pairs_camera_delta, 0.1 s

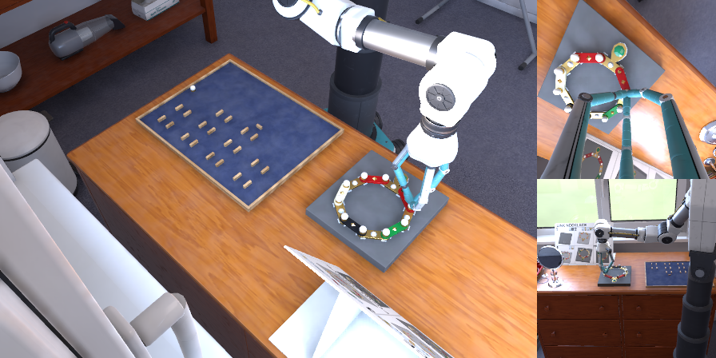R 287 42 960, 3 63 77, 79 46 -40, 0, tips 0 -5 200, 5 4 200, -5 4 200. Base. Camera 837, -3 -63 -78

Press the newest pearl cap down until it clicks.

position x=+0 y=+4 z=+7 rotation rx=-0.1 ry=+0.0 rz=+0.0 thumb thumb_x=+0 thumb_y=+6 thumb_z=-2 index index_x=-7 index_y=-5 index_z=-3 middle middle_x=+8 middle_y=-5 middle_z=-3 | base forward=+0 left=+0 turn_left=+0.0
